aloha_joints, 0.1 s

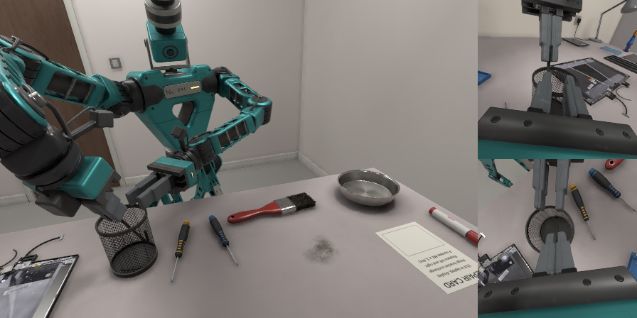R joints -50 131 27 62 -31 95 -127, 455 -414 138, -24 40 -88, 87 49 -2, 5. L joints 75 -14 -97 70 -26 -11 -76, 420 -358 120, 26 -96 -8, -97 -26 0, 21. Torso joints 141. Camera 846 -504 369, -64 65 -41, 73 68 -7
[1.302, -0.248, -1.684, 1.230, -0.447, -0.199, -1.332, 0.22, -0.879, 2.279, 0.463, 1.077, -0.541, 1.652, -2.216, 0.05, 0.141]

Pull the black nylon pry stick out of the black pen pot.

[1.304, -0.249, -1.689, 1.226, -0.444, -0.197, -1.331, 0.22, -0.873, 2.275, 0.462, 1.080, -0.538, 1.661, -2.215, 0.00, 0.141]
